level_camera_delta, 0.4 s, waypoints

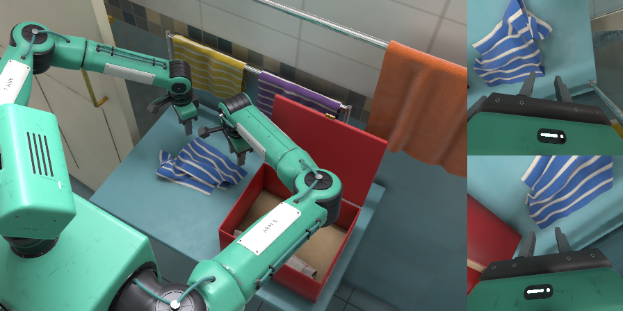R -9 1238 865, 0 100 0, -44 0 90, 41. L -164 1233 974, 0 100 -1, -44 1 90, 41. Base. Camera 1328, -1 82 57, 100 1 0

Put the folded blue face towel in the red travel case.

R502510488500555500500 L494499502500555500500 B500500500
